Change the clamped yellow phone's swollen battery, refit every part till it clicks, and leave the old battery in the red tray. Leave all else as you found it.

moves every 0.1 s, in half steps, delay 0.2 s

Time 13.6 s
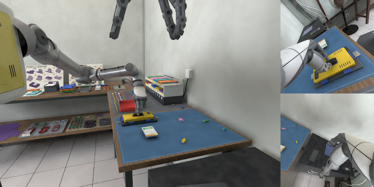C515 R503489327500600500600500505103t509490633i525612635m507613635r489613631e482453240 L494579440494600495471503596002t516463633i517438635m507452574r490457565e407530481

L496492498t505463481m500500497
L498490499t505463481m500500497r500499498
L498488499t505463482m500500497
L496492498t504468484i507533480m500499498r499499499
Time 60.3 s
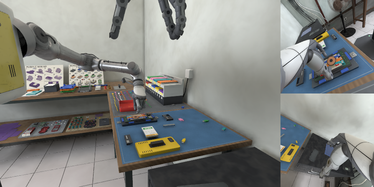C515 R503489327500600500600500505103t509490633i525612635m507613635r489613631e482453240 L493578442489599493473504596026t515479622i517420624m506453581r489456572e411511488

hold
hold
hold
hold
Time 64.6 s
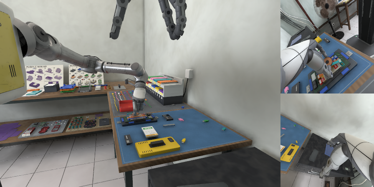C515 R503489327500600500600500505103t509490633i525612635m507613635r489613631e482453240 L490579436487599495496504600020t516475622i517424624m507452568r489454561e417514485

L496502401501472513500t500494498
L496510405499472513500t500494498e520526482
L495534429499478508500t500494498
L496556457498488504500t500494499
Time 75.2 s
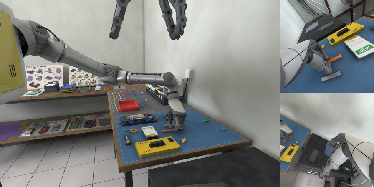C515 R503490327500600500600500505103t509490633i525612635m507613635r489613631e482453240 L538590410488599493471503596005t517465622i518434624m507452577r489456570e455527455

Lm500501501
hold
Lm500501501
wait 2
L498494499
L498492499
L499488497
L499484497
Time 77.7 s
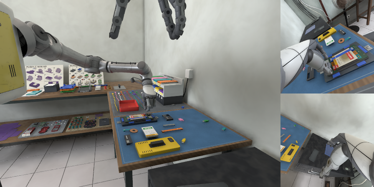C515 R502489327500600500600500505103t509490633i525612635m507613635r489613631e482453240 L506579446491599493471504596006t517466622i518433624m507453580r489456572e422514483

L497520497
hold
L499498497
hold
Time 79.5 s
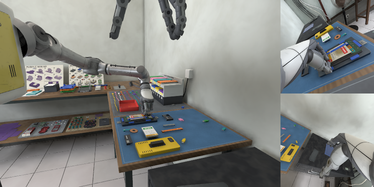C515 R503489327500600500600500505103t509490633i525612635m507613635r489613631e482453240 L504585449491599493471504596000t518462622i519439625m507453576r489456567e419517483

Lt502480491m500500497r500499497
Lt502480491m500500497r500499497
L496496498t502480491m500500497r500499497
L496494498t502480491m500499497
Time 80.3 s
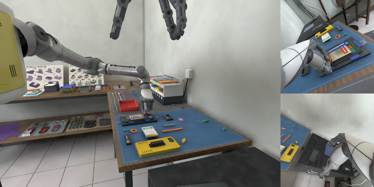C515 R503490327500600500600500505103t509490633i525612635m507613635r489613631e482453240 L504584449491599493471504595000t518461622i520439625m507452569r489454561e419516484

L499492497t502480491
L499490497t502480491
L498488499t502480491
L498486499t503480491
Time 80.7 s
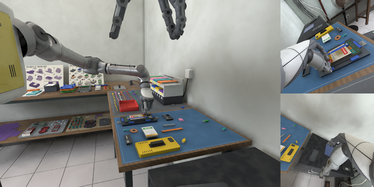C515 R503489327500600500600500505103t509490633i525612635m507613635r489613631e482453240 L504583449491599493471504596000t518461622i520439625m507451568r489453560e419516484

L498484499t503480491
L499484497t503480491
L499484497t503480491
L497486497t503480491
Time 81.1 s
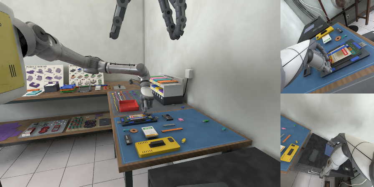C515 R503489327500600500600500505103t509490633i525612635m507613635r489613631e482453240 L504581449491599493471504596000t518461622i520439625m507451568r489453560e419515484

Lt503480491
Lt503480491
Lt503480492
Lt503480492
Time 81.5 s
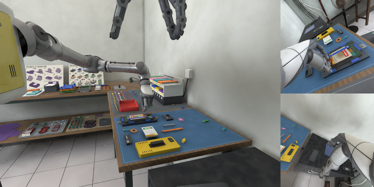C515 R503489327500600500600500505103t509490633i525612635m507613635r489613631e482453240 L504578449491599493471504596000t518461622i520439625m507451568r489453560e419514485

L500496496t502482493i502519489
L511496479t502485494i501516491
L526496459t502487495i501513492
L541498433t502489495i502512493
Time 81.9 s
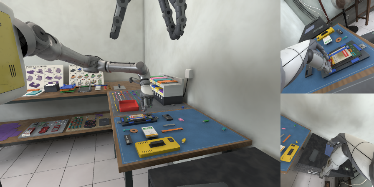C515 R503489327500600500600500505103t509490633i525612635m507613635r489613631e482453240 L504578449491599493471504596000t518461623i520439625m507451568r489453560e419514485

L554496418t502490496i502511494
L558496407t502491496i502510495
L557502409i501509495
L545526428t502492497i502508496
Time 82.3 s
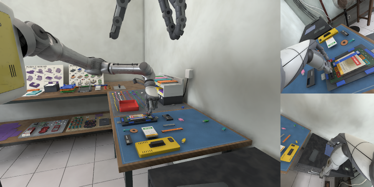C515 R503489327500600499600500505103t509490633i525612635m507613635r489613631e482453240 L512578437490599493471504596001t518462623i519439625m507451568r489453560e427518480

L529548451
L513552475
L504542491e510516482
L498522499
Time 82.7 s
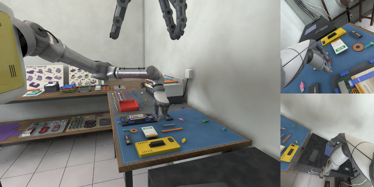C515 R503490327500600500600500505103t509490633i525612635m507613635r489613631e482453240 L522584422490599493471504596001t518462623i520439625m507451568r489453560e438524471

Lt501493497i500507496
hold
hold
Lt501495498i501505497
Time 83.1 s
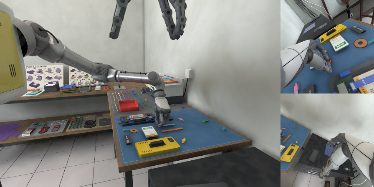C515 R503489327500600500600500505103t509490633i525612635m507613635r489613631e482453240 L522589421491599493471504596001t518462623i519439625m507451568r489453560e439526469

Lt500498499i500502499
Lt500501500i500499500
hold
Lt500501500
Lt499503500i499496500m500501504r500502504
Lt499503500i499495500m500501506r500503507
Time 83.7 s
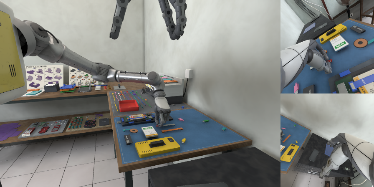C515 R503490327500600500600500505103t509490633i525612635m507613635r489613631e482453240 L522590421491599493471504596002t517463623i519438624m507451568r489453560e439526469

Lm500500506r500502508
Lm499500507r500501506
Li500500499m500500502r500500504
Lm500500502r500500503
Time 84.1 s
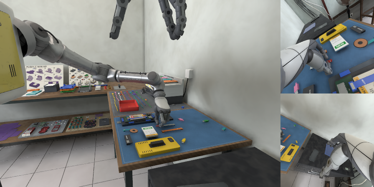C515 R503489327500600500600500505103t509490633i525612635m507613635r489613631e482453240 L522590421491599493471504596007t517466623i518433624m507452574r489456567e439526469

Lm500500502
hold
Lm500500502
Lm500500502
Lt500498499i500501500m500500502
L497496497t500497499i500502499
L497492497t501494498i501505498m500500498r500500497
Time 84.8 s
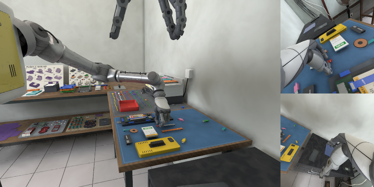C515 R503489327500600500600500505103t509490633i525612635m507613635r489613631e482453240 L522589421491599493471504596007t517466623i518433624m507453579r489456571e439526469

L498488499t500499500i500501500m500500501r500501500
L498484499t500498500i500502500m500500499r500500499
L499482497t500502501i500499501m500500502r500500502
L498478499
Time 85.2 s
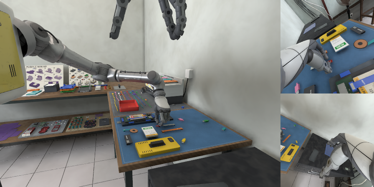C515 R503489327500600500600500505103t509490633i525612635m507613635r489613631e482453240 L522588421491599493471504596001t518462621i519435623m507453579r489457570e439526470

L493464501
L482450508
L453452524t500501500
L422466541499500502500
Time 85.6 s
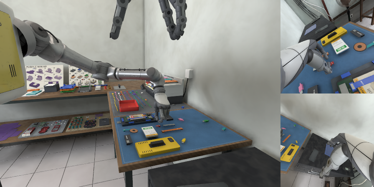C515 R503490327500600500600500505103t509490633i525612635m507613635r489613631e482453240 L522583421491599493471504596003t517463622i519435623m507453580r489456571e438524471

L402484552498500504500
L400496553500500506500
L412516545
L431530536
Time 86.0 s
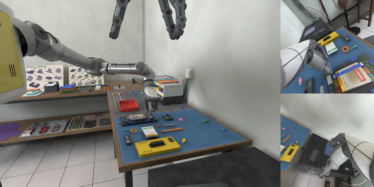C515 R503489327500600500600500505103t509490633i525612635m507613635r489613631e482453240 L506577430490599493471504595004t517464622i519435623m507453580r489456571e426517481

L458540522
L484538508
L496524498499500502500
hold
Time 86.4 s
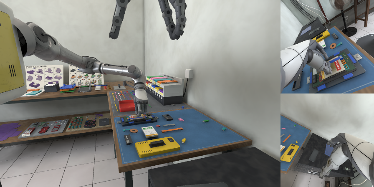C515 R503489327500600500600500505103t509490633i525612635m507613635r489613631e482453240 L494583437489599493471504596004t517464622i519435623m507453580r489456571e413515486

hold
L498500499t500499500i500501500
Lt501496501i500504501
hold
Lt500496500i500504500
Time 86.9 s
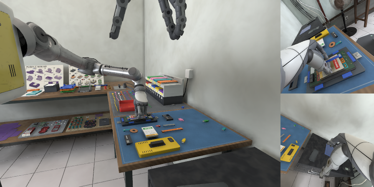C515 R503489327500600500600500505103t509490633i525612635m507613635r489613631e482453240 L494585437488599492471504595003t517463622i519435623m507453580r489456571e413517485

Lt501495500i501505500
Lt501495500i500502500
Lt500499500i500501500
Lt500496498i500504498m500500499r500500499
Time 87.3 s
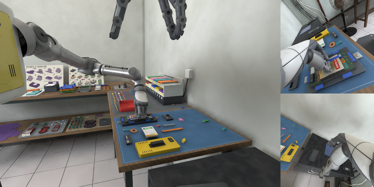C515 R503490327500600500600500505103t509490633i525612635m507613635r489613631e482453240 L494585437488599492471504595000t518459622i519440624m507453580r489456571e413517485

Lt501495498i501506498m500500496r500500497
Li501506498
Lm500500496r500500497
Lm500500497r500500497
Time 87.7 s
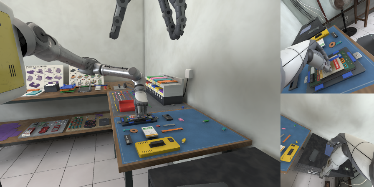C515 R503489327500600500600500505103t509490633i525612635m507613635r489613631e482453240 L494585437488599492471504595000t518458622i519440624m507453578r489456570e413517485

hold
Lm500500497r500500497
hold
L498498499m500500497r500499497
L498496499
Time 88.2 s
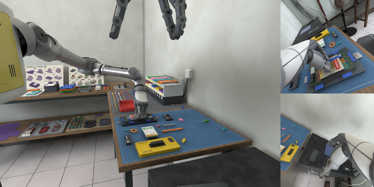C515 R503489327500600500600500505103t509490633i525612635m507613635r489613631e482453240 L494585437488599492471504595000t518458622i519441624m507453574r489456566e413517485

Lm500499498r500499498
L497494497
L497492497
L499488497
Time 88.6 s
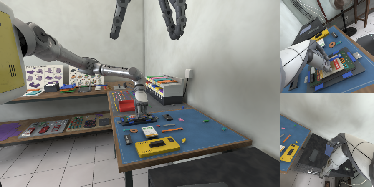C515 R503490327500600500600500505103t509490633i525612635m507613635r489613631e482453240 L494585437488599492471504595000t518458623i519441624m507452571r489455563e413517485

L498486499
L499482497t501493497i501506497r500499499
L496480498e507486503
L496484498
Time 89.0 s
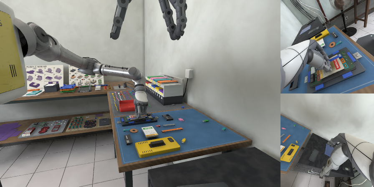C515 R503490327500600499600500505103t509490633i525612635m507613635r489613631e482453240 L494584437488599492471504595000t518458623i519441624m507452570r489455562e413516485

L498484499
L499484497
L499484497
L498488499
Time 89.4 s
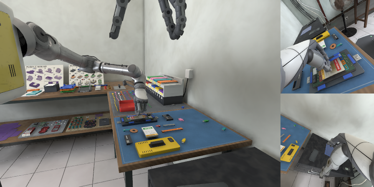C515 R503489327500600500600500505103t509490633i525612635m507613635r489613631e482453240 L494581437488599493470504595000t518458623i519441625m507452570r489454561e413514486

hold
hold
hold
L518494494t501494498r500500501
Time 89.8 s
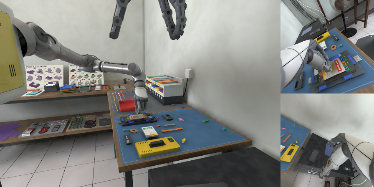C515 R503489327500600500600500505103t509490633i525612635m507613635r489613631e482453240 L494579437488599492471504595000t518458623i519441625m507452570r489454561e413513487

L538492492
L564492488t501495498m500500501
L582496486r500501501
L591498484i501505498m500501502r500501502
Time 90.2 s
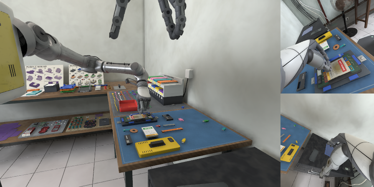C515 R503489327500600500600500505103t509490633i525612635m507613635r489613631e482453240 L499578436488599492471504595000t518458623i519441625m507452570r489454562e417514485

L594498483
L594500483
L589508485r500500501
L565532490m499500501
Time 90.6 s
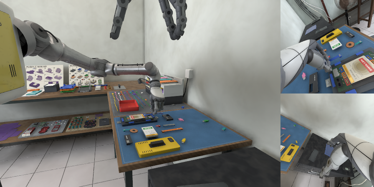C515 R503490327500600499600500505103t509490633i525612635m507613635r489613631e482453240 L519578433487599492471504596000t518458623i519440625m507453572r489455564e433519477

L535552493
L512552496
L501536498
L496516498
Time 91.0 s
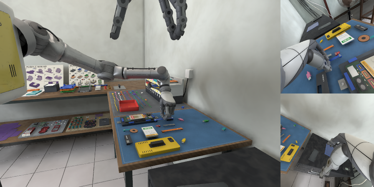C515 R503490327500600500600500505103t509490633i525612635m507613635r489613631e482453240 L531586431487599492471504596000t518458623i519440625m507453573r489455565e447522466

hold
L498498499
hold
Lt501496499m500500501
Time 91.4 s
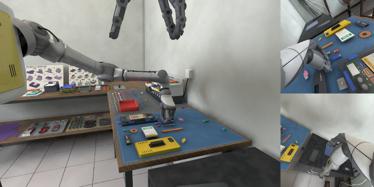C515 R503489327500600500600500505103t509490633i525612635m507613635r489613631e482453240 L531589431488599492471504595000t518458623i519440625m507453573r489455565e447524464

Lt500499499i500502498m500500502r500501502
Lt499504500i499497499m500500502r500501505
Lt499507499i499493499m500500502r500501506
Lt499508500i499492500m500500502
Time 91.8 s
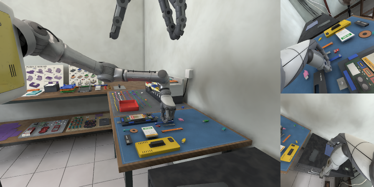C515 R503490327500600500600500505103t509490633i525612635m507613635r489613631e482453240 L531590431488599492471504595000t518458623i519440624m507453574r489456566e447524464

Lt499507500m500500502
Lt500503500i500498500m500500502
Lt500501500m500500502
Lt500499500m500500502
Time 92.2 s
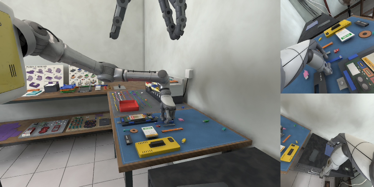C515 R503490327500600500600500505103t509490633i525612635m507613635r489613631e482453240 L531590431488599492471504595007t517466622i518433624m507453576r489456571e447525464

Lm500500502
Li500501500m500500503
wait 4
L497496497
hold
hold
hold
L498494499t499503500i499497500
L498490499t499507500i499493500
L499486497t499510500i499490500
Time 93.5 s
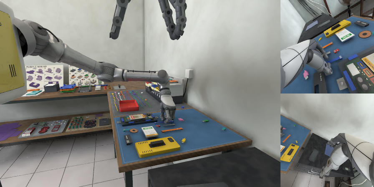C515 R503489327500600500600500505103t509490633i525612635m507613635r489613631e482453240 L531589431488599492471504595006t517466622i519433624m507453580r489456571e447524464

L499484497t498511500i498489500
L497482497t498511501i499489501
L496478498t498511505i499489505
L494464500t498509506i500491506e502480512
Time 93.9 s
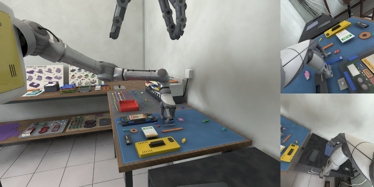C515 R503489327500600500600500505103t509490633i525612635m507613635r489613631e482453240 L531588431488599493471504595021t515475622i517423624m507453581r489456571e447524465

L487448501
L456446506
L422456515503500499500t500501501
L400472521503498499500
